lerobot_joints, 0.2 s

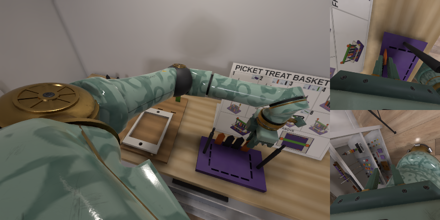R joints -2 46 -80 66 -98 -37 78, 147 -299 538, 54 37 -76, -69 -32 -65, 34. L joints 79 21 -80 81 -144 110 -31, 529 99 907, 2 1 -100, -81 -58 -2, 14. Torso joints 335. Base. Head 54 47. Camera 114 64 1371, 41 55 -73, 81 -59 0
{"right_j1.pos": -1.5, "right_j2.pos": 45.5, "right_j3.pos": -79.9, "right_j4.pos": 65.5, "right_j5.pos": -98.5, "right_j6.pos": -37.0, "right_j7.pos": 77.5, "right_grip.pos": 31, "left_j1.pos": 78.5, "left_j2.pos": 21.2, "left_j3.pos": -80.3, "left_j4.pos": 81.2, "left_j5.pos": -144.0, "left_j6.pos": 109.6, "left_j7.pos": -31.1, "left_grip.pos": 13, "t1.pos": 334.7, "forward.pos": 0.0, "left.pos": 0.0, "turn_left.pos": 0.0, "pan.pos": 53.8, "tilt.pos": 46.7}

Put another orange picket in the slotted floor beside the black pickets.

{"right_j1.pos": -1.6, "right_j2.pos": 45.6, "right_j3.pos": -79.9, "right_j4.pos": 65.6, "right_j5.pos": -98.4, "right_j6.pos": -37.0, "right_j7.pos": 77.5, "right_grip.pos": 31, "left_j1.pos": 78.5, "left_j2.pos": 21.2, "left_j3.pos": -80.3, "left_j4.pos": 81.2, "left_j5.pos": -144.1, "left_j6.pos": 109.6, "left_j7.pos": -31.1, "left_grip.pos": 17, "t1.pos": 334.6, "forward.pos": 0.0, "left.pos": 0.1, "turn_left.pos": 0.0, "pan.pos": 53.7, "tilt.pos": 46.7}
